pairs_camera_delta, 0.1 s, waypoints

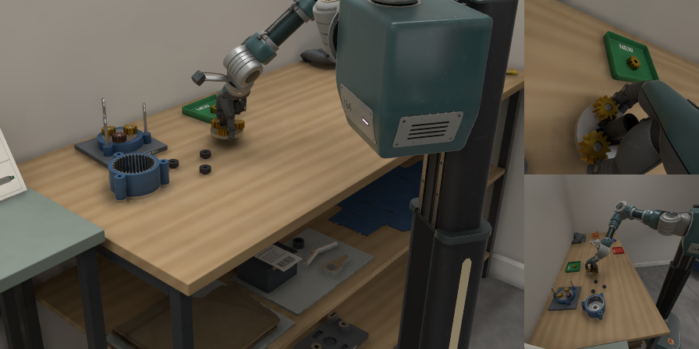R -87 -118 1756, 0 89 46, -28 -44 85, 75, tips 16 3 125, 24 93 125, 6 93 125, -10 43 56, -22 42 51. Base. Camera 731, 1 -89 -45

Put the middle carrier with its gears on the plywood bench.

position x=+1 y=+9 z=+5 rotation rx=-0.2 ry=+0.2 rz=+0.1 grip=-14 thumb thumb_x=+3 thumb_y=+56 thumb_z=-15 index index_x=-3 index_y=-32 index_z=-3 middle middle_x=+0 middle_y=-28 middle_z=-5 ring ring_x=+0 ring_y=+0 ring_z=-1 little little_x=+1 little_y=-1 little_z=+1 | base forward=+0 left=+0 turn_left=+0.0
